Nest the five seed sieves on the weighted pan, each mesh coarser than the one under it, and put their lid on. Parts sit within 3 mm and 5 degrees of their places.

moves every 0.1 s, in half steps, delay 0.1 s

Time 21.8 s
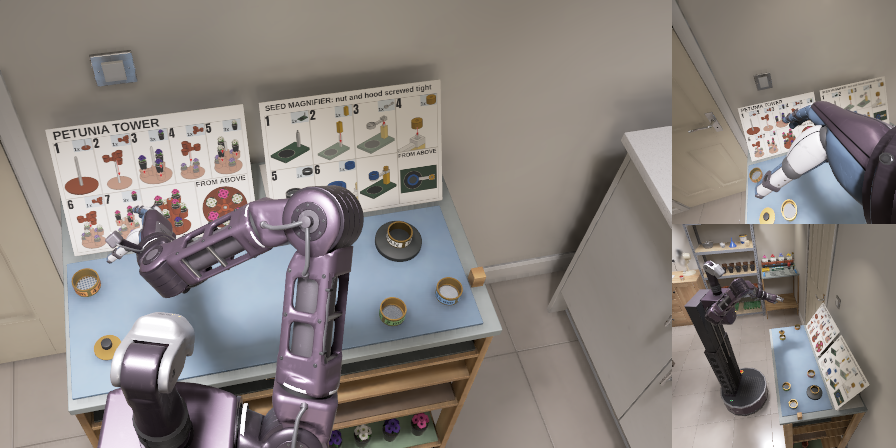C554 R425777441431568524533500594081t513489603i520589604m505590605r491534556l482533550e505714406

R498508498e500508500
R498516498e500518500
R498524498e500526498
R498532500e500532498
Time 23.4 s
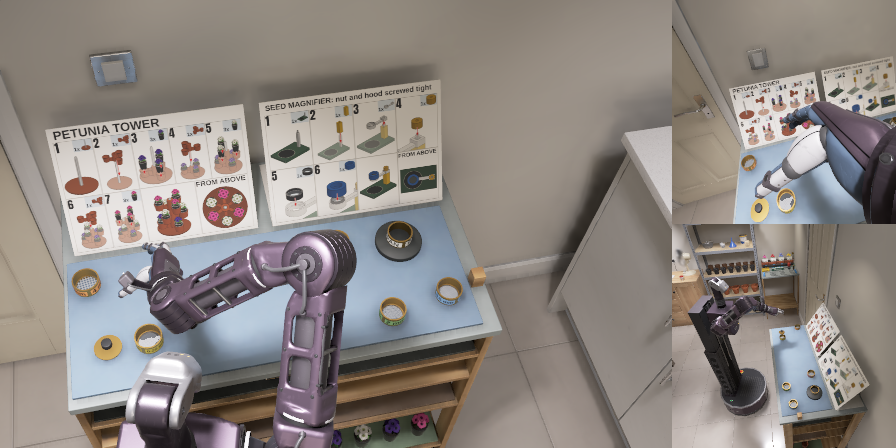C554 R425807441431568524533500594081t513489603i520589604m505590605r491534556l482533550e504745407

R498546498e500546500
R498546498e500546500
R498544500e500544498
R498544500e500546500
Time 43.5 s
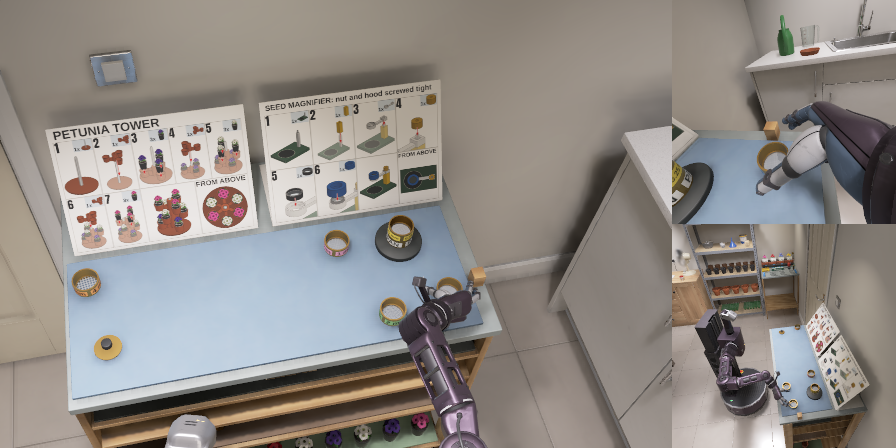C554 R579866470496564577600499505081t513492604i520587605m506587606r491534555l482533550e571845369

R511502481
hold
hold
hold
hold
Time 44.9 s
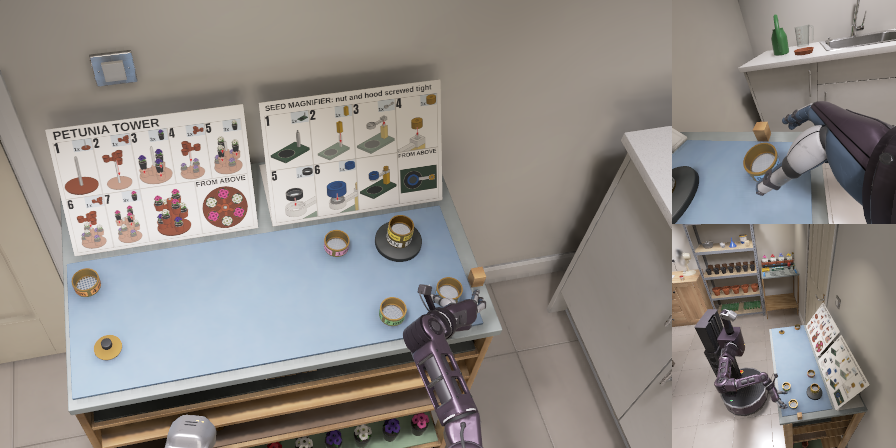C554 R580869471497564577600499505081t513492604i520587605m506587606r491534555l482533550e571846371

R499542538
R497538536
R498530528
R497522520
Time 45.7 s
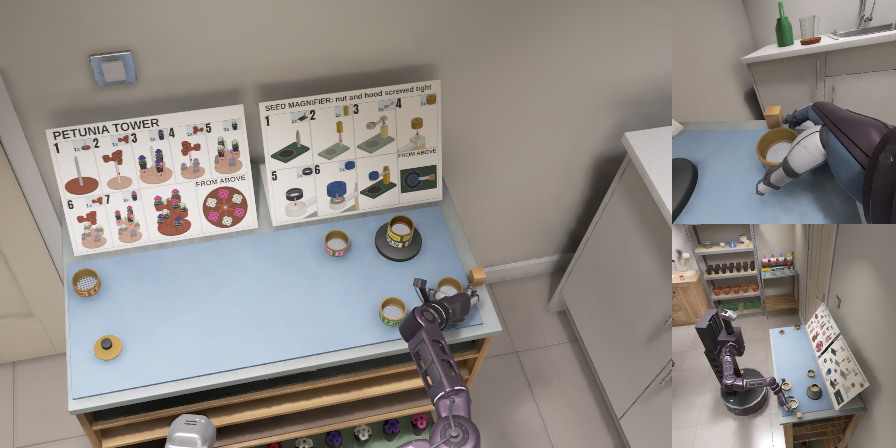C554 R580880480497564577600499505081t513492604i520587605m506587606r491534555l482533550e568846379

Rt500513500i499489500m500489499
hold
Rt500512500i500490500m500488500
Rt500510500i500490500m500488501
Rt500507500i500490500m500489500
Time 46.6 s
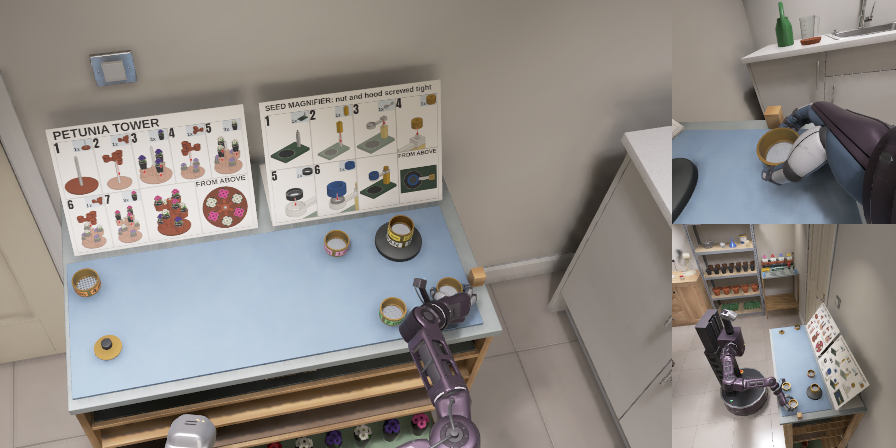C554 R580880480497564577600499505053t513508604i520573605m505573605r491534555l482533550e568846379

Rt501521497i499490500m500488498l501501498
R498488500t501522497i499488500m500486498r500500498l501500498
R496472502r500500498
R491454509r500500498l500500498
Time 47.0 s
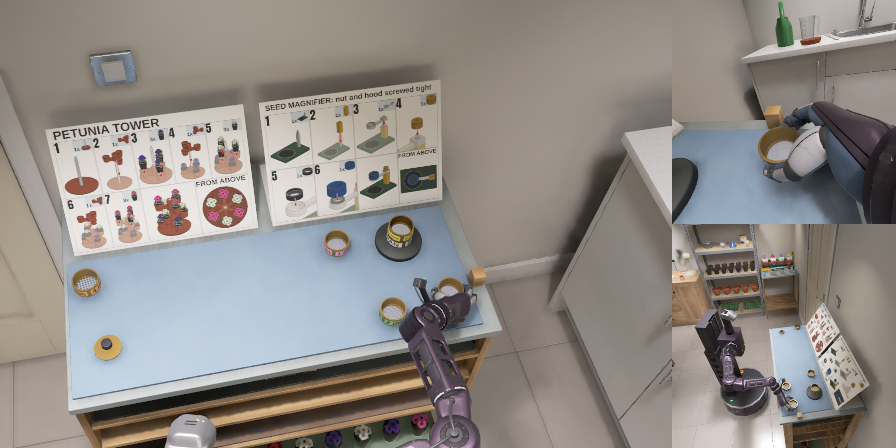C554 R580879480497564577600499505051t512509604i520572605m506573605r492534552l483533547e568845379

R481442521500496500500
R469436540500494500500t502523496i499490499r500500498l500500498
R454436559500492500500
R443442574500490500500
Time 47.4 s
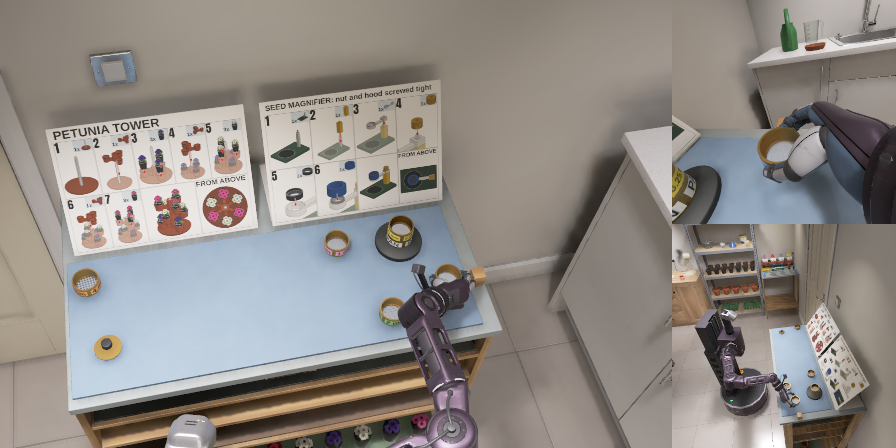C554 R576868486494564577600500507051t512508604i520572605m506572605r492534550l482533545e564840385

R438446585500488500500r500501498l500501499
R438454585500488500500
R436462585502490500500
R441476576502492500500
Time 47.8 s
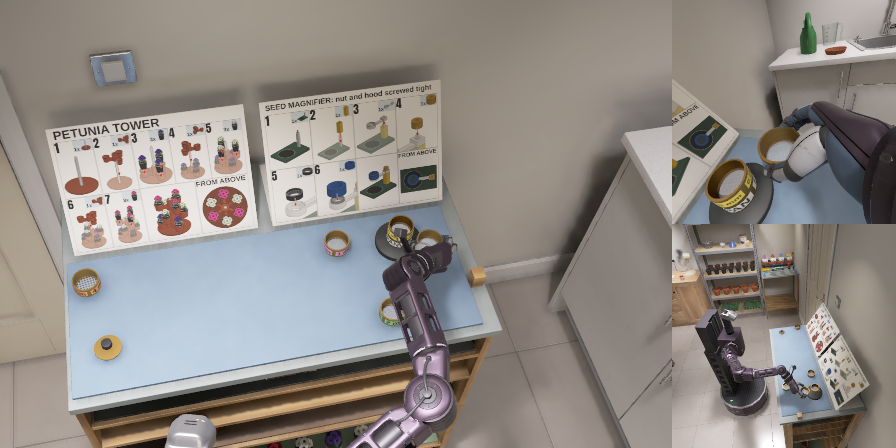C554 R564858503488564576599500515051t513509604i520572605m506573605r492535548l482534544e552835400

R448490566502494498500
R461506547500496498500
R476520526
R489520509
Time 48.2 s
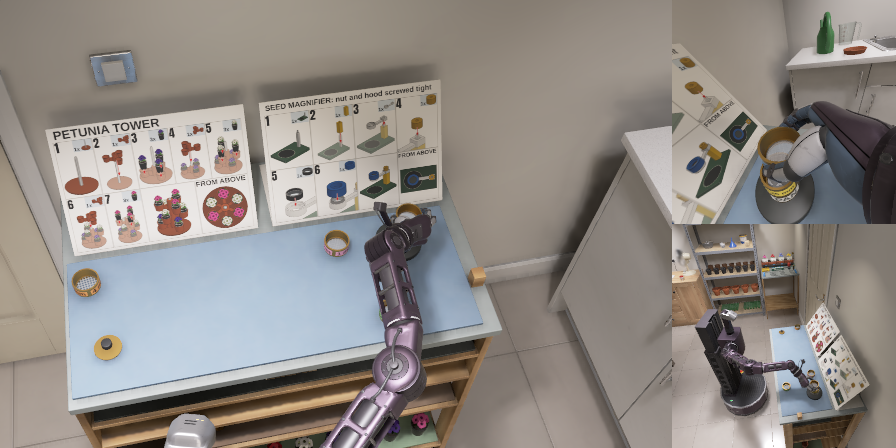C554 R555857515486564575598500519051t513509604i520572605m506573605r492535548l482534544e541836410

R496510500502500500500
R498500498
hold
hold
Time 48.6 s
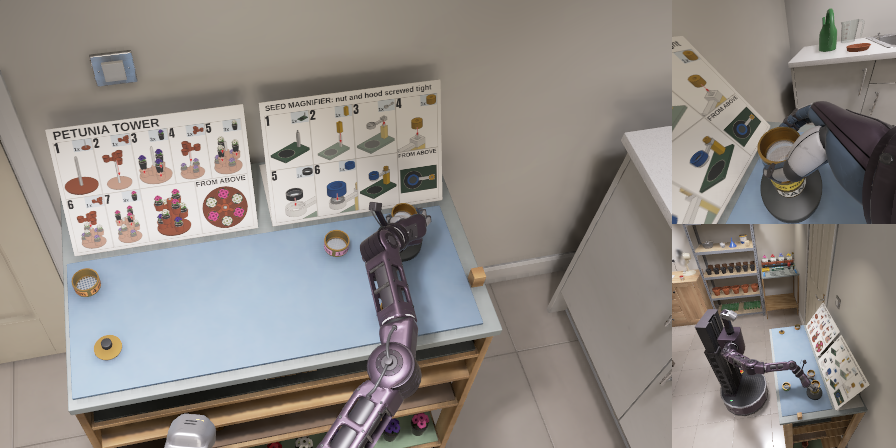C554 R554859516486564576598500519051t513509604i520572605m506573605r492535548l482534544e541837410

hold
hold
R498496496
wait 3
R498504496
R496512494
R496514496
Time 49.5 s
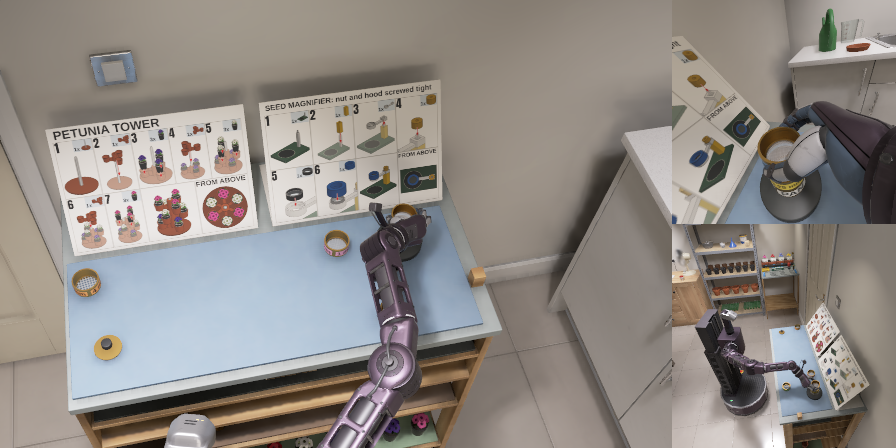C554 R554861515486564576598499519051t513509604i520572605m506573605r492535548l482534544e542837410

R496512498
R498510498
R498508498
R498506498
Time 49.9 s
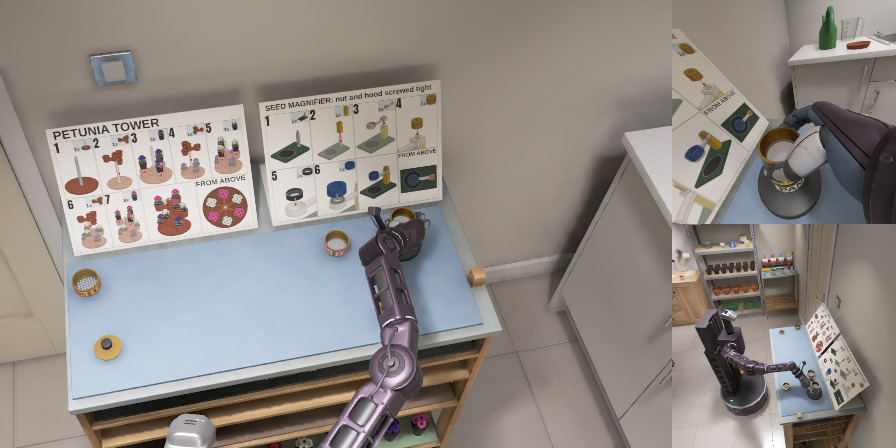C554 R554863515486564576598499519051t513509604i520572605m506573605r492535548l482534544e542838410

R498504498
R498502498
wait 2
Rt501512499i499495500m500494499
R498498498t499500500i499500500m500499500
R498496498t500498500i500502500m500502500
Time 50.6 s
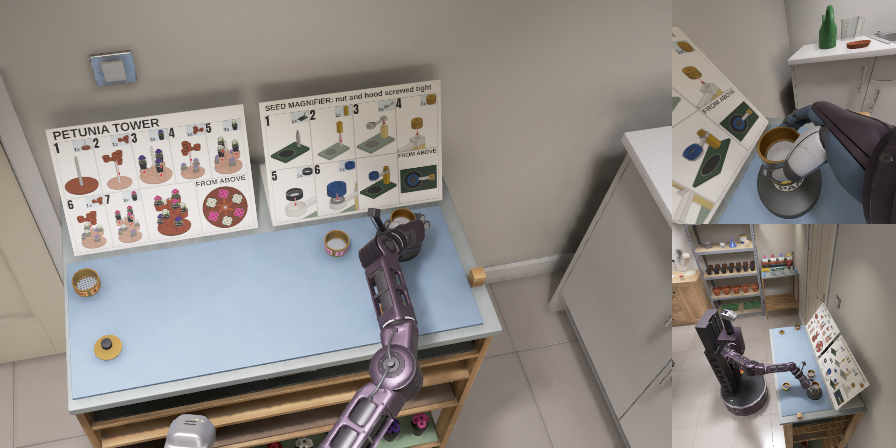C554 R554864515486564576598499519052t513508604i520572605m506573605r492535548l482534544e542839410

R498494498t500496500i500504500m500504500
R499488492t500489500i500510500m500511500r500500502l500500501
R499480484t500483499i500512500m500515500r500499503l500499503e511482485
R502470470500498500500t500488499i500508500m499510500
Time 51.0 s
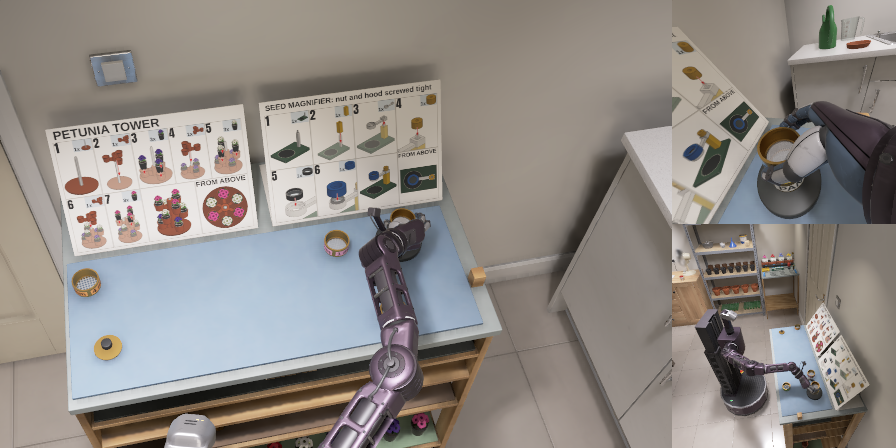C554 R554863515486564576598499519068t513500605i520580606m506580606r492535549l482534544e543837409

R499464456500496500500i500505499r500499505l501498503
R484468441500494500500l501499502
R465478432500490500500i500501500m500499500
R438496438500486500500t500501500l500500501
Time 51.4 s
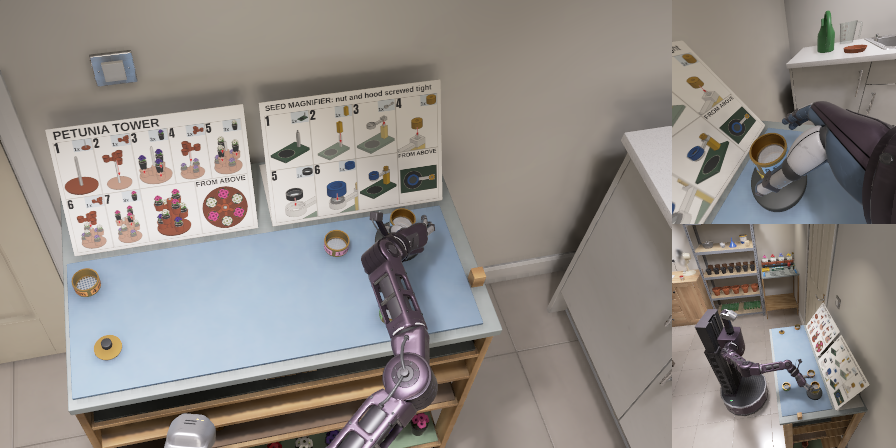C554 R552857506483564575598499522081t513491604i520587605m505588605r492533554l482532548e552833400

R416512452502484502500r500500501l500500501
R404526471500484502500
R403532487500484502500
R414532500500486500500l500501501
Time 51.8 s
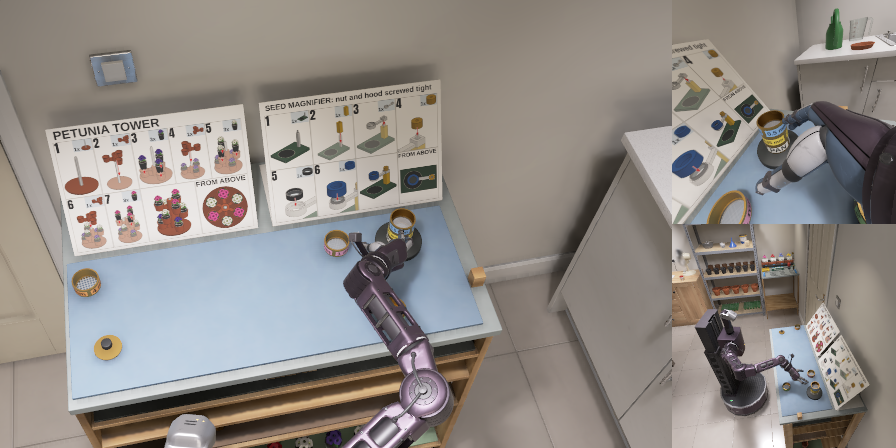C554 R536860497475563574595500532081t513492604i520587605m505587605r492533555l482532549e554834397

R432530507500490500500e480500523
R453526511500492500500
R469520514
R483510509
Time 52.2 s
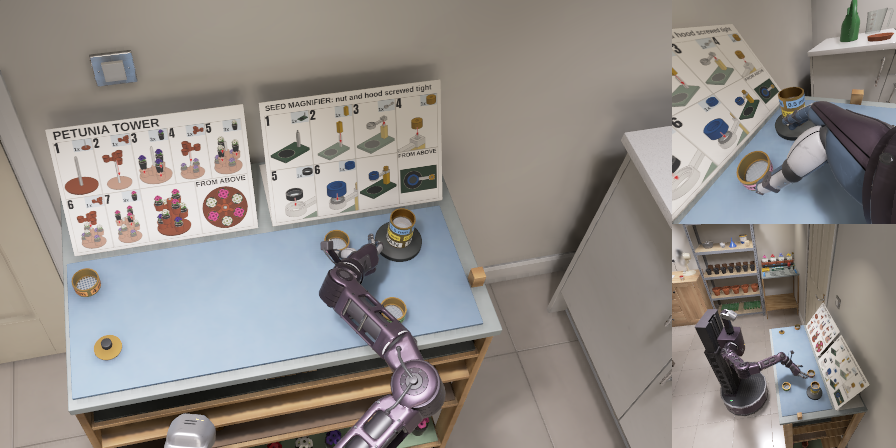C554 R523866499470563572592500538081t513492604i520587605m505587605r492533555l482533550e550834402

hold
R498498498
hold
hold
R493516513
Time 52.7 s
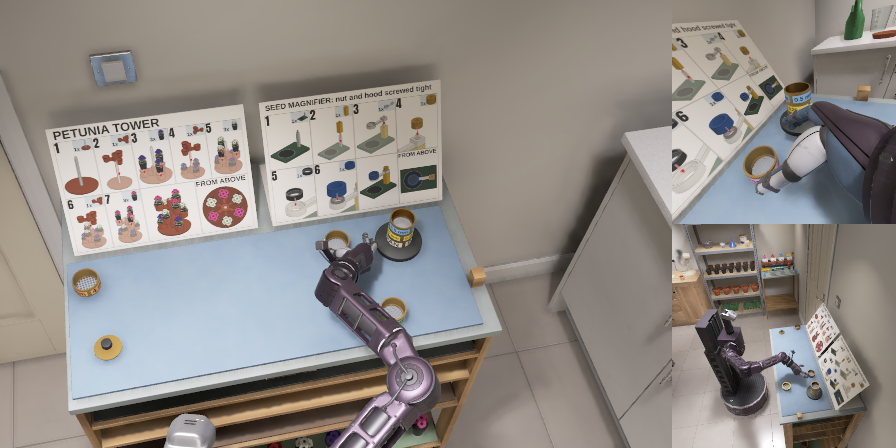C554 R523866500470563572592500538081t513492604i520587605m505587605r492533555l482533550e550834402

R486532525
R479548540
R479552542
R481546537
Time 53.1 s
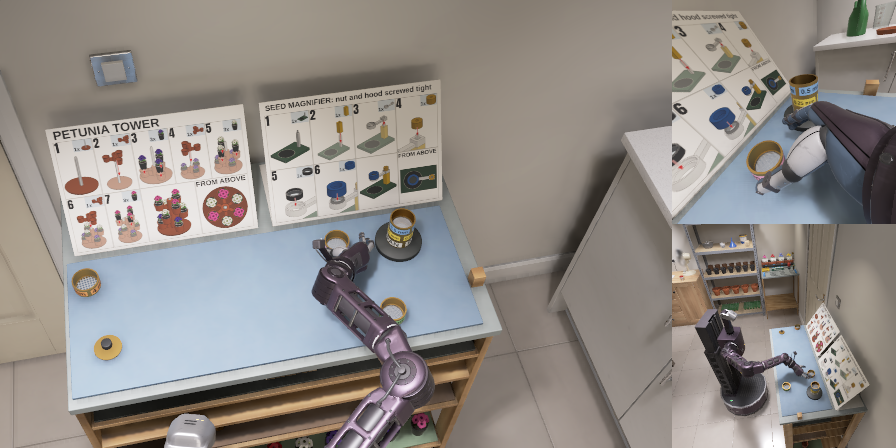C554 R520873506470563572592500538081t513492604i520587605m505587605r492533555l482533550e544838409

R486534527
R491518513
hold
hold
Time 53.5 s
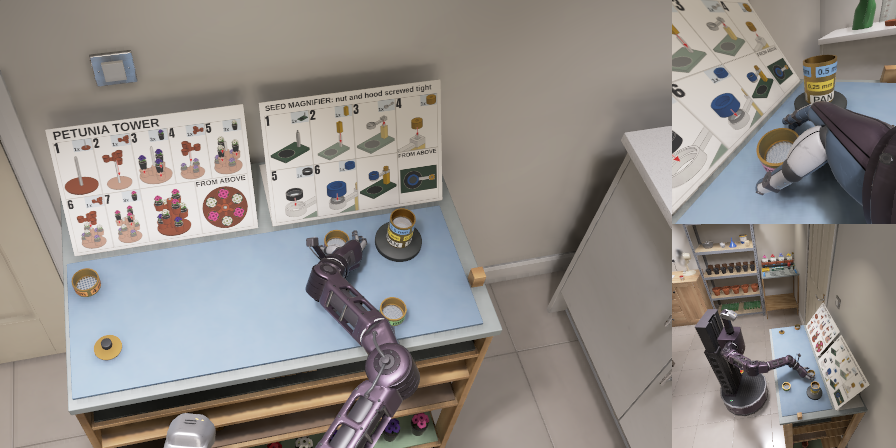C554 R518880511470563572592500538081t513492604i520587605m505587605r492533555l482533550e541841412

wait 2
Rt500515501i500489500m500489500
hold
Rt500514500i500490499m500489499
Rt500511500i500491500m500488500
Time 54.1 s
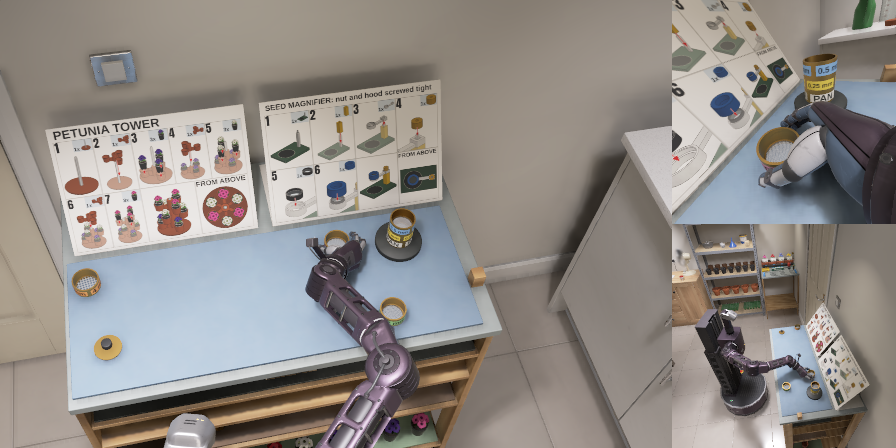C554 R518880511470563572592500538060t513504605i520576606m505577605r492533555l482533550e541841412

Rt500506500i500494500m500489500
Ri500499500m500500501
Rt500514499i500498500m500499499l500500499
Rt501523497i499494500m500495499r500500498l500500498
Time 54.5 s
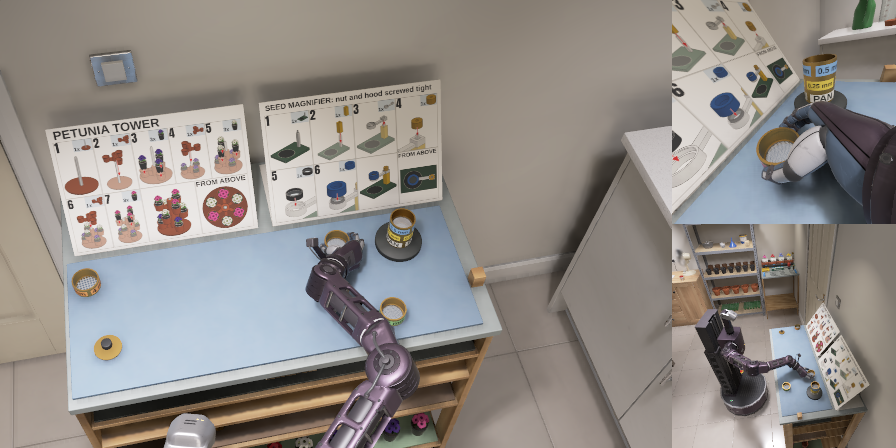C554 R518880510470563572592500538054t513506605i520573605m505573606r492533555l482533550e541841412

Rt501526496i499489500m500490498l501500498
Rt502523496m500488498r500500497l501501498
R498488500i499488499l501501498
R498472500r500500498l500500498
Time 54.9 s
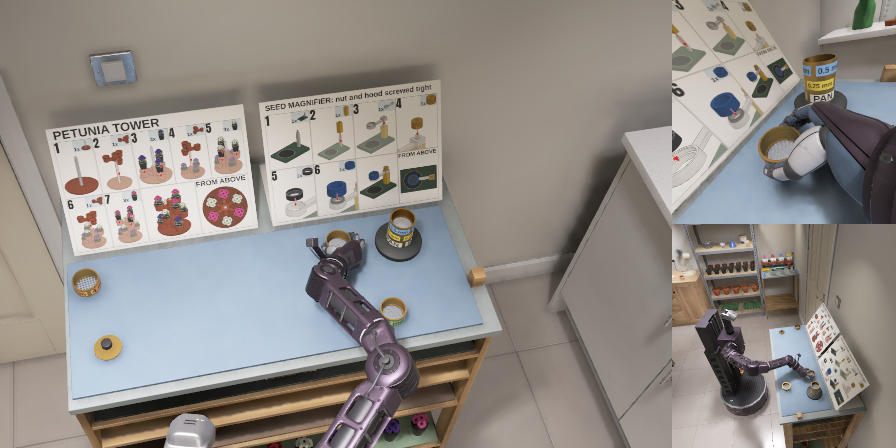C554 R518879511470563572592500538051t513510605i520573605m505574605r492533552l483534547e541841412

R500450500r500500498l500500498
R506432502500502500500
R521418507500506500500r500500498l500500498
R539410511500508500500e493462490
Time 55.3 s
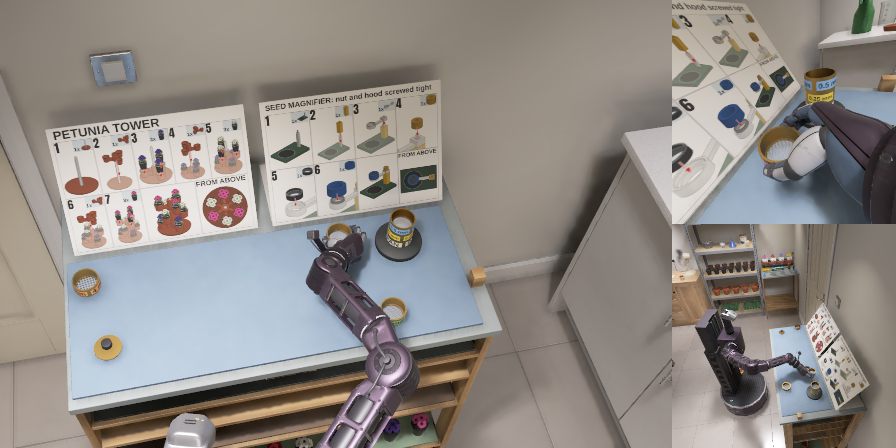C554 R519870511471563572593500538051t513510605i520573605m505574605r492533550l482534545e540836411

R561410512502508500500e497464488
R581420510502508500500r500501499l500501499
R595438509500508500500
R601454509500508500500
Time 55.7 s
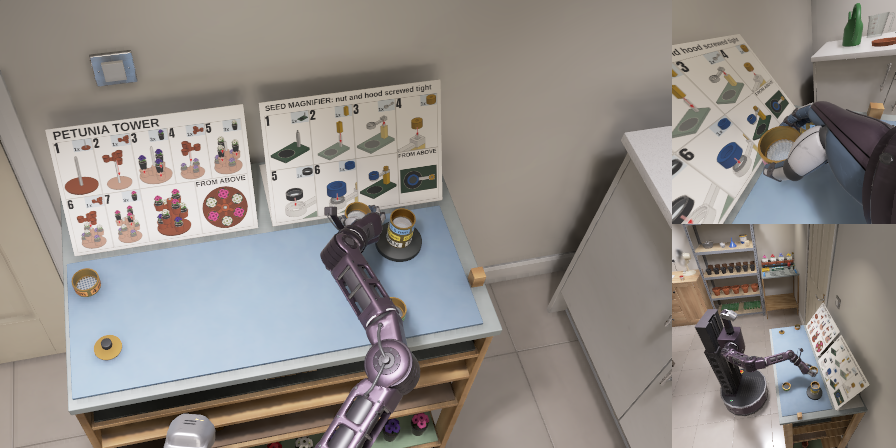C554 R535852514475563574595500532051t513510605i520573605m505574605r492534549l482534544e541831409

R593474508500508500500
R582494504r499501499l500501499
R560512502502504498500
R536522499
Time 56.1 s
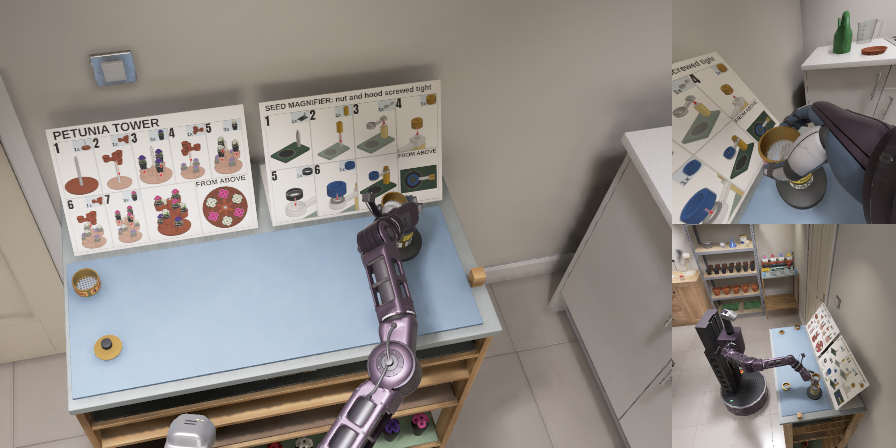C554 R551850516477563574596501528051t513510605i520573605m505574605r492535548l482535543e542833409

R514520497
Rr500501499
R500500498
R498498498
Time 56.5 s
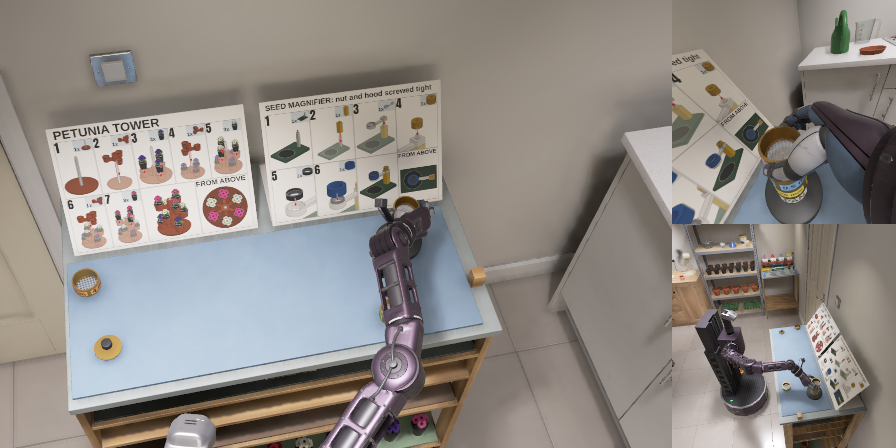C554 R554853516479562575596500528051t513510605i520573605m505574605r491535547l482535543e543835408

hold
hold
R494500494
R491504493
R492506495
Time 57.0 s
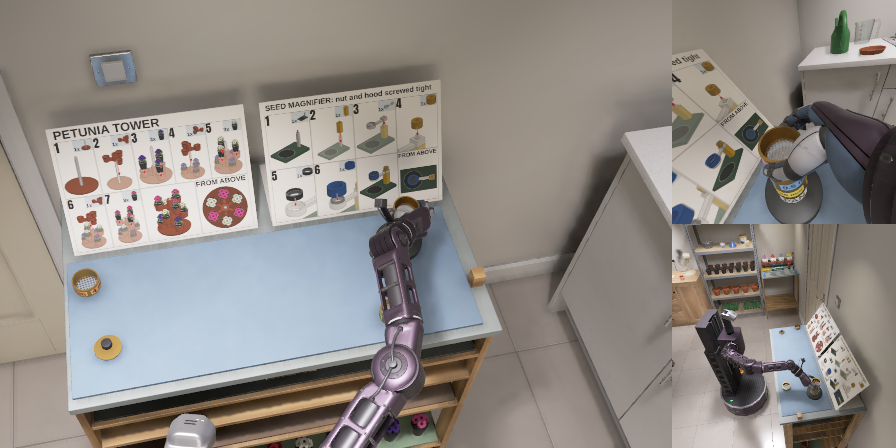C554 R554853515479562575596500528051t513510605i520573605m505574605r491536547l482535542e543835408

R496508498
R496508498
R498510498
R498508498
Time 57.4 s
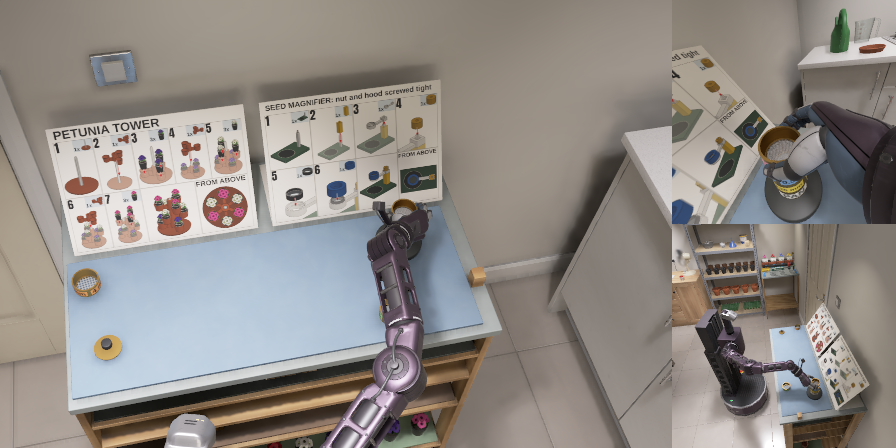C554 R553856515479562575596500528051t513510605i520573605m505574605r491536547l482535542e544835408

R498508498
R496506498
R498506498
hold
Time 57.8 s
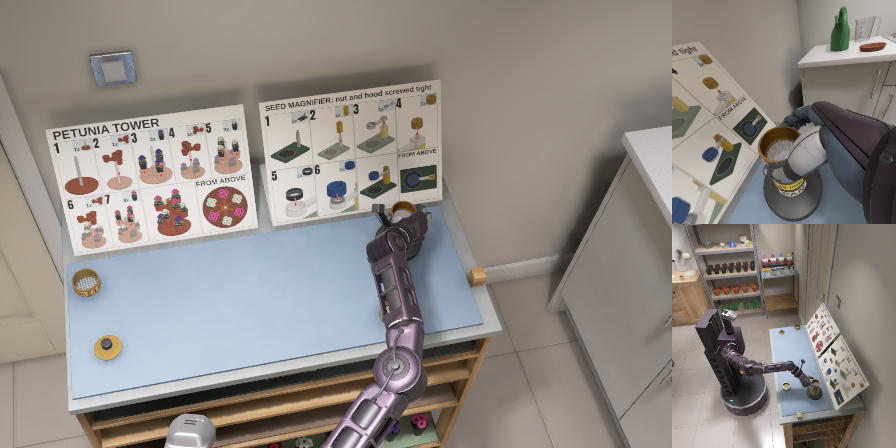C554 R553857515479562575596500528051t513510605i520573605m505574605r491536547l482535542e544836408

R498500498
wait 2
Rt501512499i499494500m500494500
R498498498t499500500i500499500m500499500
Rt500498500i500502500m500502500
R498494498t500496500i500504500m500504500
R499488492t500488500i500510500m500511500r500500501l500500501
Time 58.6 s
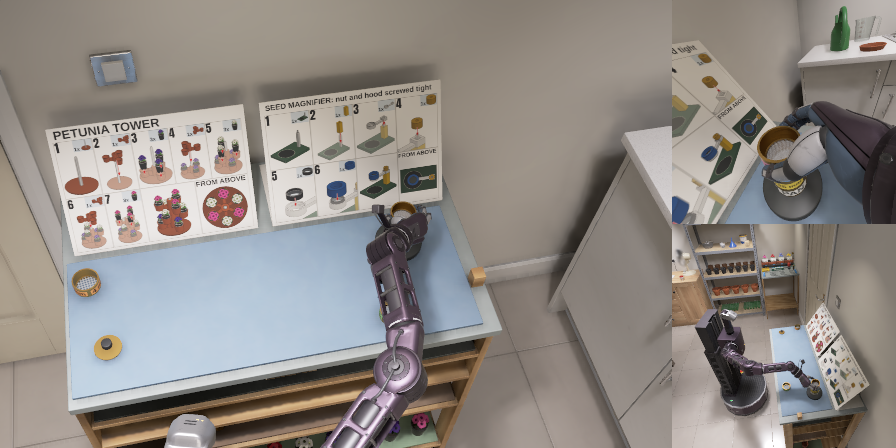C554 R553857515479562575596500528058t514506605i520576605m506577605r491536547l482535542e544836408

R501480484t499482498i499512500m500515500r500499505l501497503
R506474466t499487499i499508500m500509500r500499504l500499504
R508474447498498500500i500503500m500503500l500499505
R507486427498494500500m500499500r500498503l500500504
